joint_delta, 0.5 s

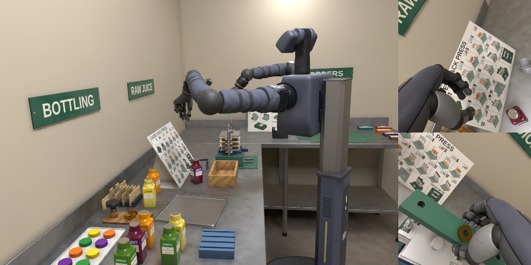R joints 115 43 -106 112 83 -56 45, 529 -92 1153, 0 0 -100, 86 50 0, 34, tips 16 22 124, 21 71 125, 4 71 125, -13 71 122, -28 67 109. L joints 100 77 -83 116 83 -71 27, 500 319 1166, 0 0 -100, -97 26 0, 20, tips 14 -29 124, 24 -64 125, 6 -64 125, -10 -41 66, -22 -40 59. Torso joints 763. Base. Camera -549 1421 1414, 65 -73 -21, -76 -65 -5

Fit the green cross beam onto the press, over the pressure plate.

R472502491505468520503485t502534488i499481494m500491497r500494498l500500500 L500500500500500500500499t500500500m499500500r500500500l500500499 B500500500
